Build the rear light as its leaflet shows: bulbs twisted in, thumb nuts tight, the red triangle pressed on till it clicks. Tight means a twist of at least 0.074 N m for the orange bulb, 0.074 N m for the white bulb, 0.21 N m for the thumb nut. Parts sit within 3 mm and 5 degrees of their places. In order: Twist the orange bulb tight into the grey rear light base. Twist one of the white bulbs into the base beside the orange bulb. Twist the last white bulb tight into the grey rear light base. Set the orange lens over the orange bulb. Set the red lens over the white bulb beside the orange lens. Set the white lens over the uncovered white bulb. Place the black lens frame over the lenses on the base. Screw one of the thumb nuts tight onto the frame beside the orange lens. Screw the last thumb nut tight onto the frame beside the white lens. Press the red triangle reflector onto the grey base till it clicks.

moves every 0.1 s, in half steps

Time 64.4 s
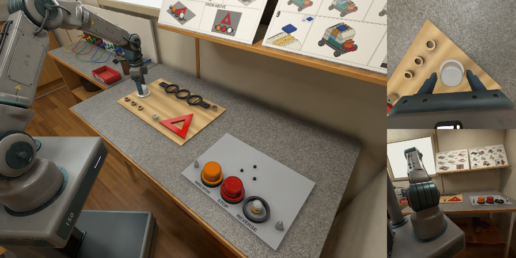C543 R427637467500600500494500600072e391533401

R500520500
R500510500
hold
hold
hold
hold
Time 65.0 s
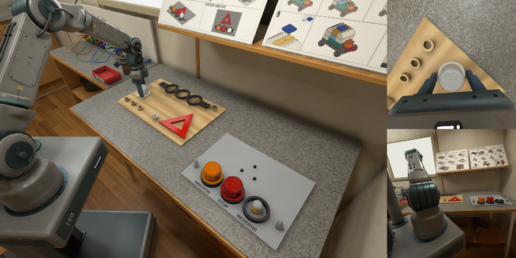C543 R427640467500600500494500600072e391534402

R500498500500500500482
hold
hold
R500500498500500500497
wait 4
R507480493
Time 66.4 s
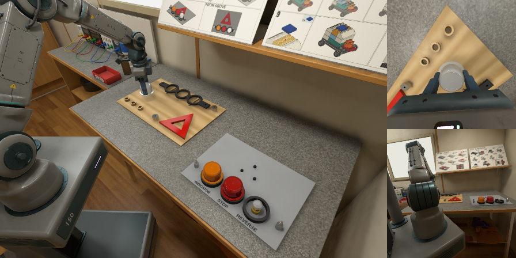C543 R437630454500600500494500600055e395524393

R562480407
R564482407
R564484409
R564484409
R562484407e523478462
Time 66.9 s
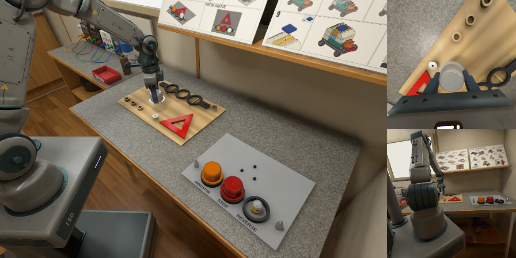C543 R453626430500600500494500600055e402515380

R564484407
R564484409
R564486409
R562488407
R564488407
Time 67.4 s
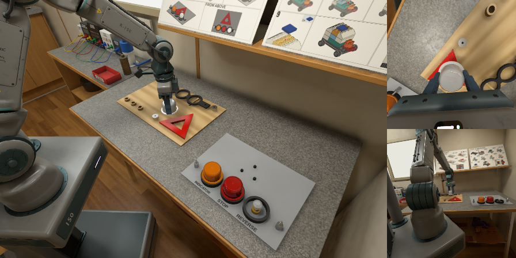C543 R470622406501600500494500600055e409511370

R564488407
R564490409
R564492409
R564494407
R564494407500500502500
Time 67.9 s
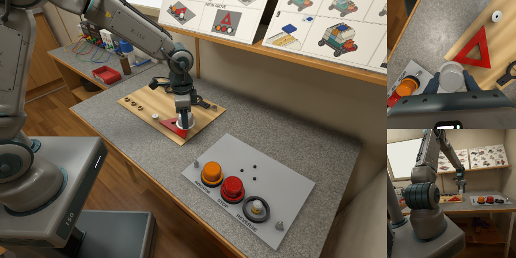C543 R487620382501600500494500600055e418511361

R564494407e538512477
R564498407
R564498409
R564498407
R564500407
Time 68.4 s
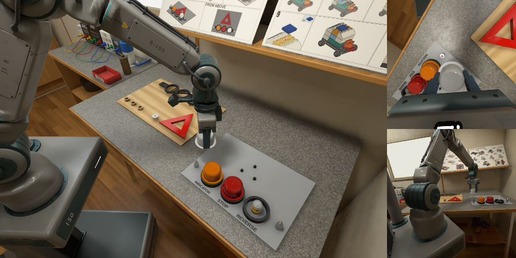C543 R504619358500600500494500600055e430514354

R564500409
R564502409
R564502407
R564502407
R564502407
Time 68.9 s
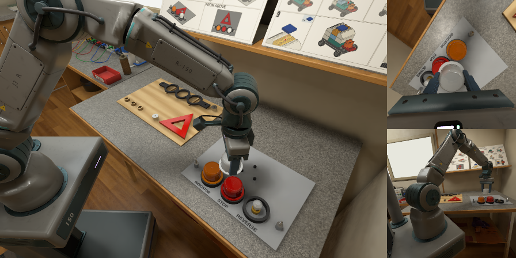C543 R520619336500600500494500600055e443522344

R564504409
R560512415
R553522426
R534528451
R516528475
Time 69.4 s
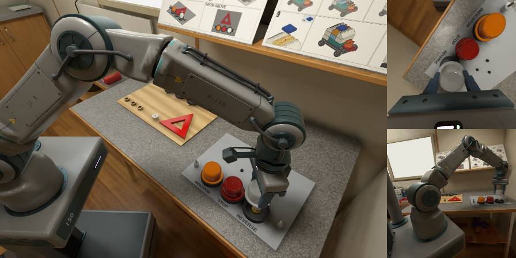C543 R535623313499600500494500600055e455534333

R505518494
hold
hold
hold
hold
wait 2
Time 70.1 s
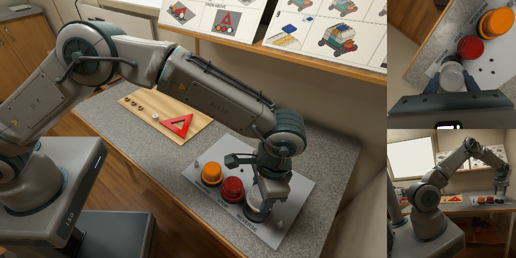C543 R536626313500600500494500600055e456535332

R500520500e505510506
R500540500e511518507
R500550500
R500544500
R498532500
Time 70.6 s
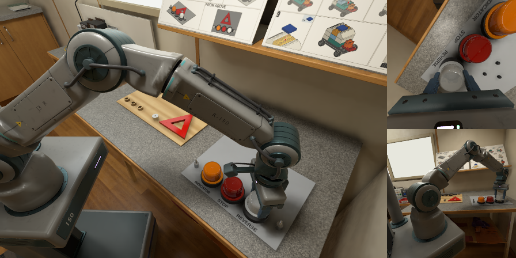C543 R536634313500600500494500600055e459539333

R498522500
hold
R500502500
hold
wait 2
R500500500500500500537
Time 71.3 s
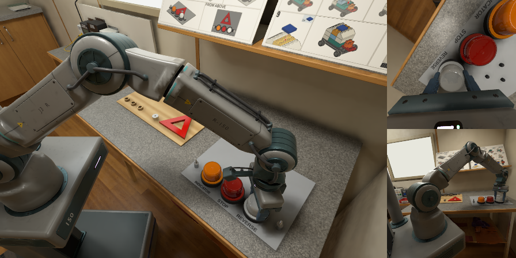C543 R536637313500600500494500600055e459540333

hold
hold
hold
hold
hold
R500478498
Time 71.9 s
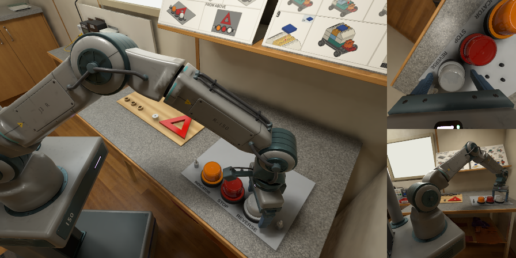C543 R536637313500600500494500600092e459540333

R498454504
R489438529500500496500
R477444560501502494500
R467460583499504492500
R462478595499504490500
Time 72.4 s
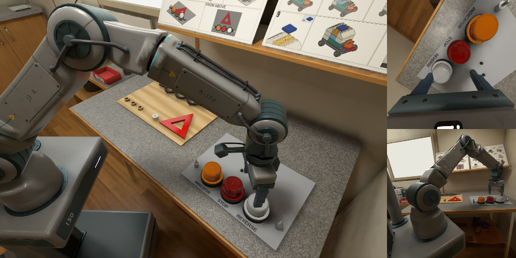C543 R532625323504600500496501600092e451530339

R461492601499504490500
R461496601499504490500
R461496601499504490500e451472560
R461496601499504490500
R459498603499504490500
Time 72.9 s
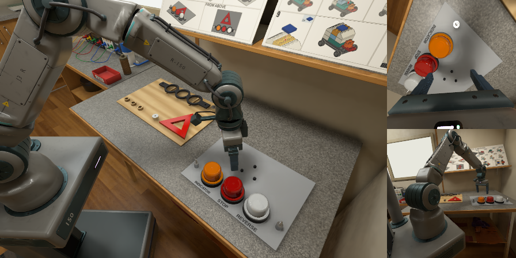C543 R521624350514599498499502600092e438521354

R459500603499504490500
R461502601499504490500
R461502601499504490500
R461504601499504490500
R461506601499502490500
